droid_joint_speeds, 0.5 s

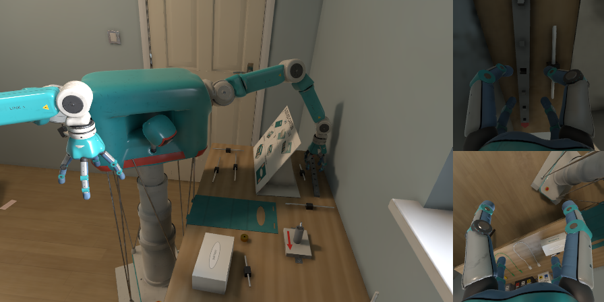R joints 89 65 -61 127 109 -96 4, 337 -199 332, -1 0 -100, 20 98 0, 126, tips 0 -73 123, 72 0 123, 0 72 123, -72 0 123. L joints 24 109 -97 80 -31 34 -137, 120 745 51, -1 -1 -100, 20 -98 0, 68, tips 0 40 123, 41 0 123, 0 -41 123, -40 0 123. Torso joints 461. Base. Camera 1049 -148 780, -79 37 -49, 39 92 5

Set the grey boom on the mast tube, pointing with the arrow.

[0.00, 0.00, 0.00, 0.00, 0.00, 0.00, 0.00, 0.00, 0.000, 0.000, 0.000, 0.000, 0.000, 0.000, 0.000, 0.000, 0.000, 0.000, 0.000, 0.000, -0.03, -0.15, 0.01, -0.17, 0.06, 0.01, -0.04, 0.59, 0.000, -0.017, 0.000, -0.016, 0.000, 0.000, 0.000, 0.019, 0.000, 0.016, 0.000, 0.000, 0.000, 0.000, 0.000, 0.000]
